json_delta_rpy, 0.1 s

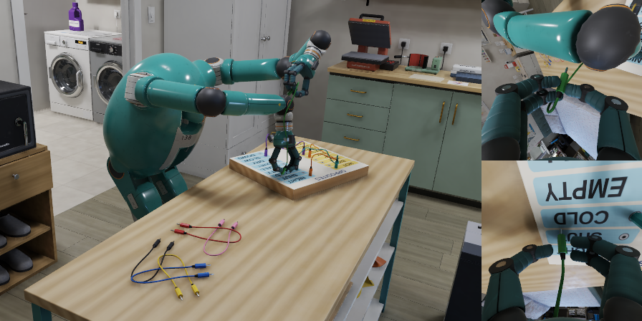R 577 -55 69, 19 -18 -96, 37 92 -10, 23, tips 0 -21 129, 12 20 130, -12 19 131. L 574 -50 353, -7 -74 -67, 31 62 -72, 2, tips 0 12 130, 12 -10 131, -12 -5 130. Base. Camera 1202 -1532 705, -45 82 -35, 87 50 6

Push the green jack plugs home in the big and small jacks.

{"right": {"grip": 0.13, "thumb": {"thumb_x": 0.0, "thumb_y": 1.2, "thumb_z": 0.0}, "index": {"index_x": 0.0, "index_y": -2.9, "index_z": 0.0}, "middle": {"middle_x": 0.0, "middle_y": -2.9, "middle_z": 0.0}}, "left": {"grip": 0.00}}
